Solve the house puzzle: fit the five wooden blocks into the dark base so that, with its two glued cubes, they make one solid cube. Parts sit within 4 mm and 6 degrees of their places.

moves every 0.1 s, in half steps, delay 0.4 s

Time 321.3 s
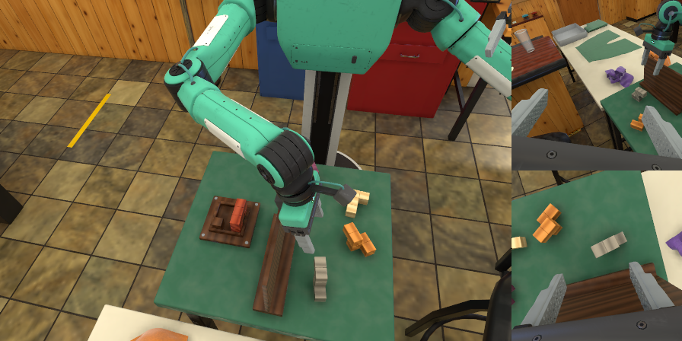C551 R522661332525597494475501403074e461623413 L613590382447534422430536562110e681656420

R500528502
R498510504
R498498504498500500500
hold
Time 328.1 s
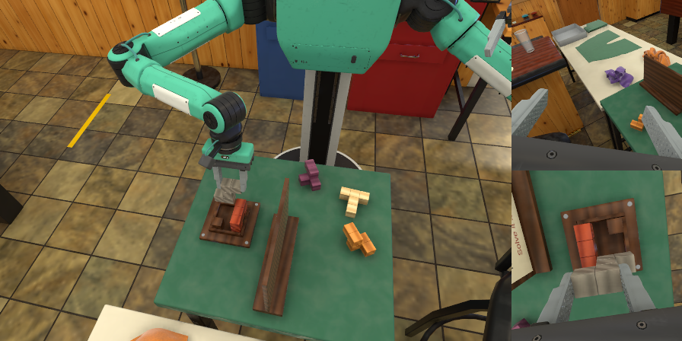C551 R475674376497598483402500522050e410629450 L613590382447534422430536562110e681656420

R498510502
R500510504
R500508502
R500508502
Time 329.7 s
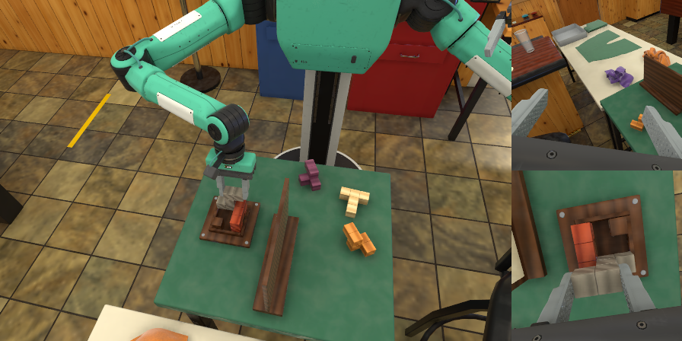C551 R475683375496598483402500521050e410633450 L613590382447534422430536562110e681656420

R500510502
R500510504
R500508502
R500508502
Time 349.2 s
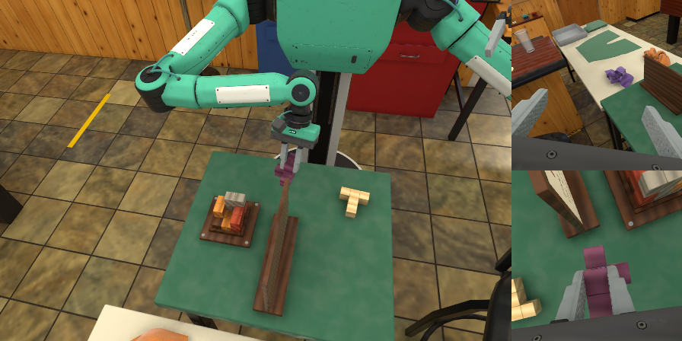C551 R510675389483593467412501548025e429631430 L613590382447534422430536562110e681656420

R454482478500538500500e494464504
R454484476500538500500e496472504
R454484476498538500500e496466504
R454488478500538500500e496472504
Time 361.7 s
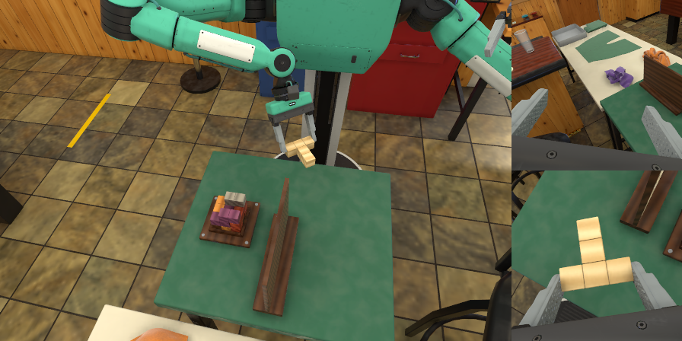C551 R514669404524584451411500455076e415591448 L613590382447534422430536562110e681656420

R412502470498462500500
R414504464498462502500
R420506454500462502500
R426508446500462502500
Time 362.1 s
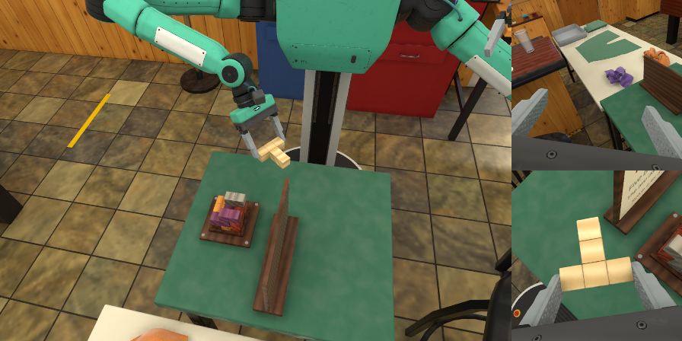C551 R497668401535584458423501436076e403592466 L613590382447534422430536562110e681656420

R434510438498462502500
R440514432498462500500
R446518430498462500500
R450522434498464500500
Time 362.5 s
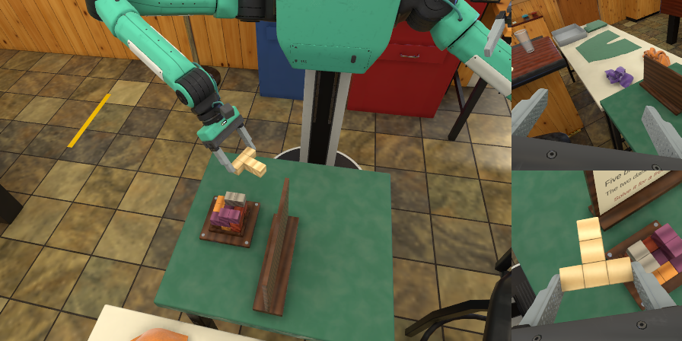C551 R478670390546584471446500416076e397599477 L613590382447534422430536562110e681656420

R466532454498474502500e520524448
R482538478500484502500e516516462
R494526494
hold
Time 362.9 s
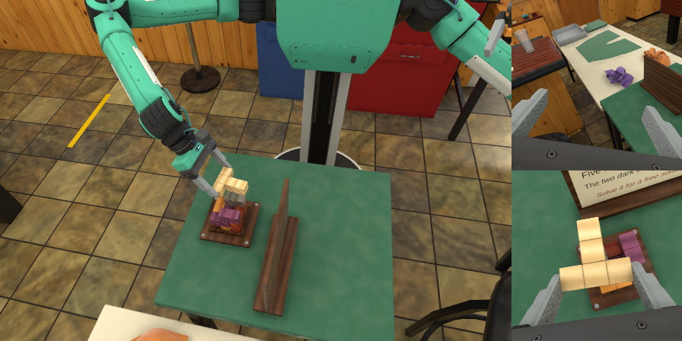C551 R467673377552584482468500405076e398604470 L613590382447534422430536562110e681656420

R500498504498500500500
hold
R500498502
R502502500500498500500
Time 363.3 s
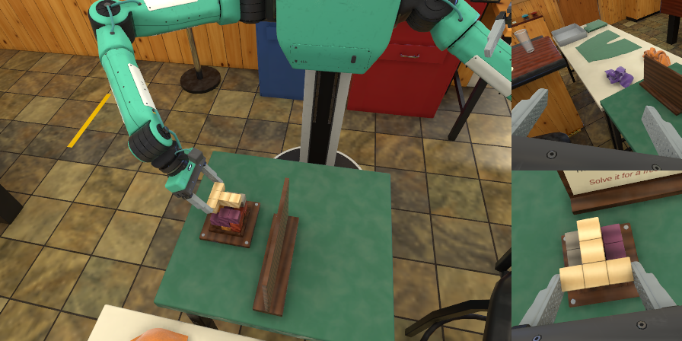C551 R464679372553584488477500403076e401608463 L613590382447534422430536562110e681656420

R504504500
R502506500
R500508502
R500510502
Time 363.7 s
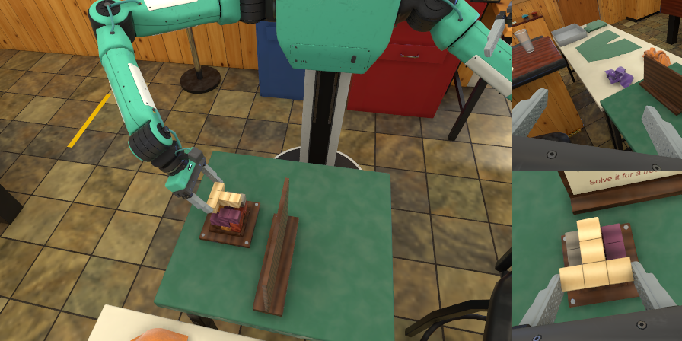C551 R464679372553584488478500402076e401608463 L613590382447534422430536562110e681656420

R500510502
R500510502
R500510502
R500508502
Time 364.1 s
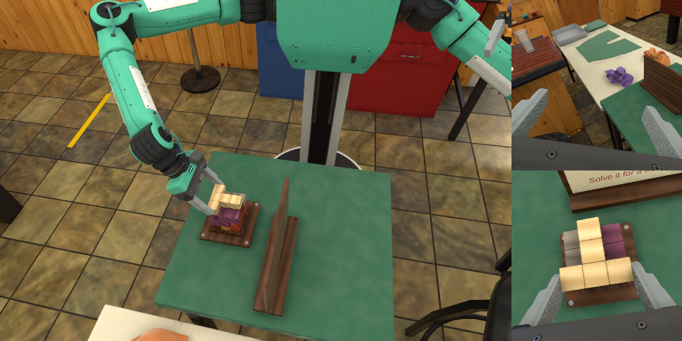C551 R464682372553584488478500402076e401609462 L613590382447534422430536562110e681656420

R500508502
R500508502
R500510502
R500510502
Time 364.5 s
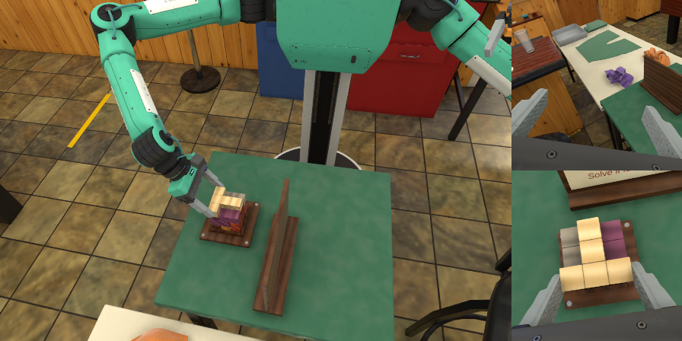C551 R464684372553584488478500402076e402610462 L613590382447534422430536562110e681656420

R500510502
R500508502
R500508502
hold
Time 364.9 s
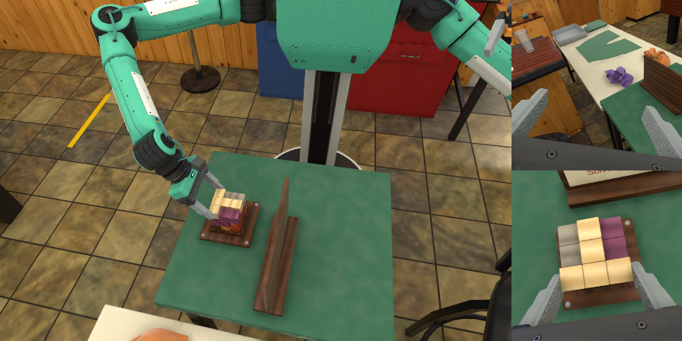C551 R464686372553584488478500402076e402612461 L613590382447534422430536562110e681656420

hold
hold
R500502502498500500511
R500500502
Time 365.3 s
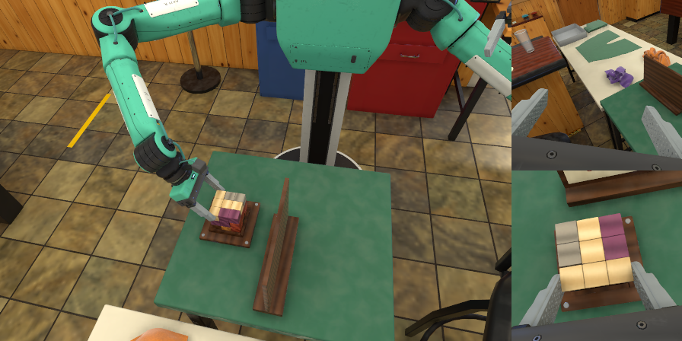C551 R464688372553584488478500402076e402612461 L613590382447534422430536562110e681656420

R500498502
hold
hold
hold
hold
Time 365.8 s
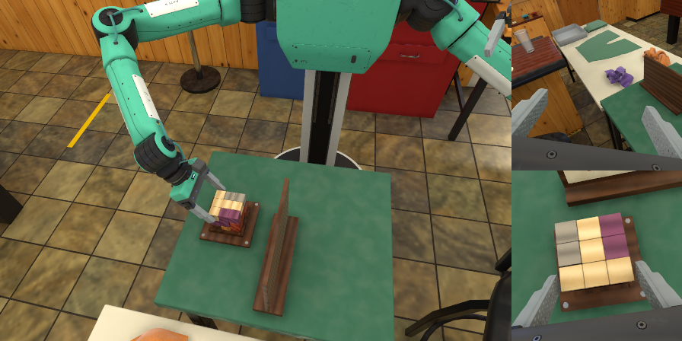C551 R464688372553584488478499402087e402613461 L613590382447534422430536562110e681656420

hold
R488478504
R474456508
R464432510
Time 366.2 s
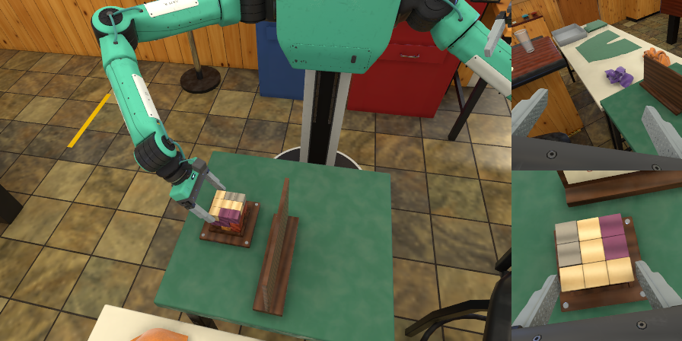C551 R464688372553584487478499402087e402612461 L613590382447534422430536562110e681656420

R464420512
R470408510e494470520
R476410508e498466514
R484422506
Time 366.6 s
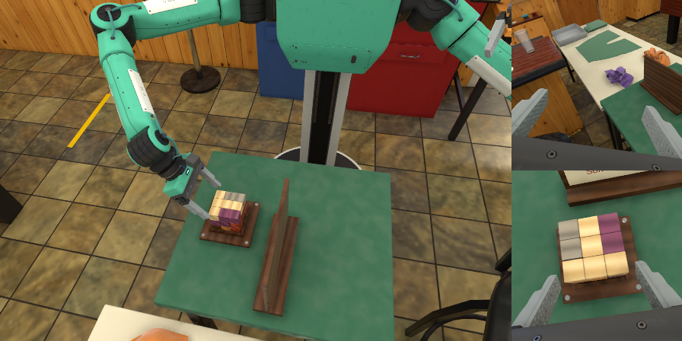C551 R459680373553584487478499402087e400610465 L613590382447534422430536562110e681656420

R488442504
R494468504
hold
hold
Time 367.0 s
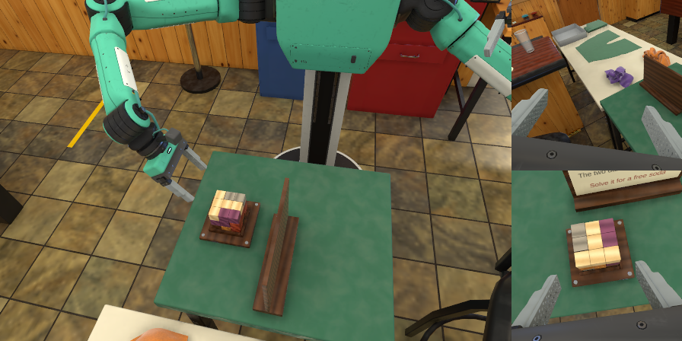C551 R454664374553584487478499402087e399605469 L613590382447534422430536562110e681656420

hold
hold
R500498502
hold
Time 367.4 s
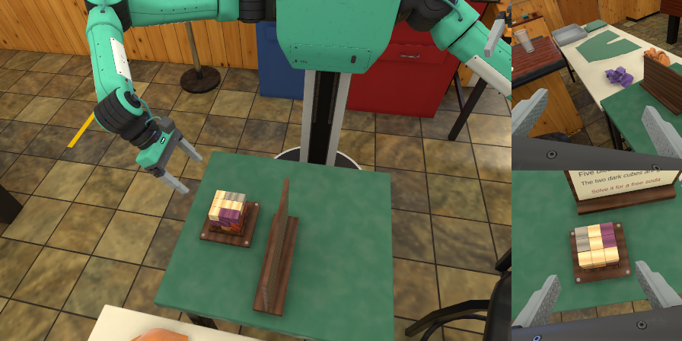C551 R453658374553584487478499402087e398603471 L613590382447534422430536562110e681656420

hold
hold
hold
hold
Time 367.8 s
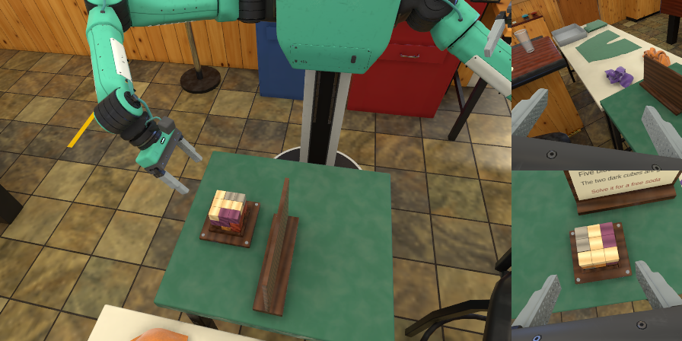C551 R453658374553584487478499402087e398603471 L613590382447534422430536562110e681656420

hold
hold
hold
hold
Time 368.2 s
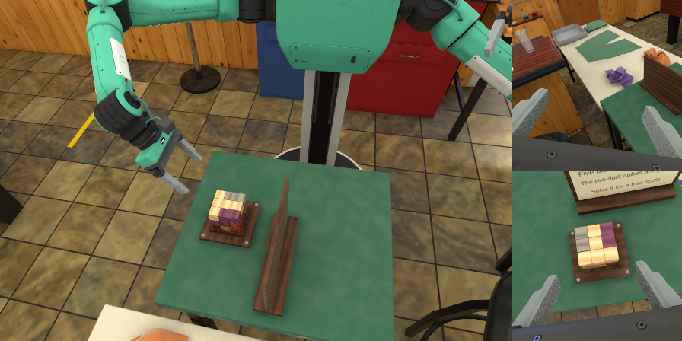C551 R453658374553584487478499402087e398603471 L613590382447534422430536562110e681656420

done
